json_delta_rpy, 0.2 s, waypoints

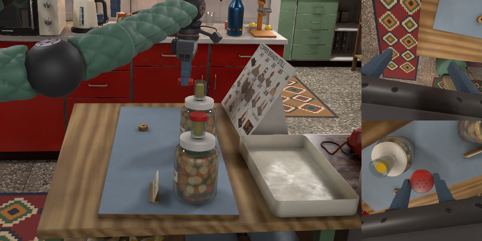R 886 181 266, -1 0 -100, -14 -99 0, 44. L 618 683 376, 0 0 -100, 0 -100 0, 110. Camera 862 -1164 661, 1 93 -36, 100 0 4

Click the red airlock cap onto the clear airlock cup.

{"right": {"position": {"x": 29.3, "y": 46.6, "z": 13.2}, "rotation": {"roll": 0.0, "pitch": -0.5, "yaw": 0.0}, "grip": 0.31}, "left": {"position": {"x": 0.1, "y": -0.1, "z": -0.1}}}
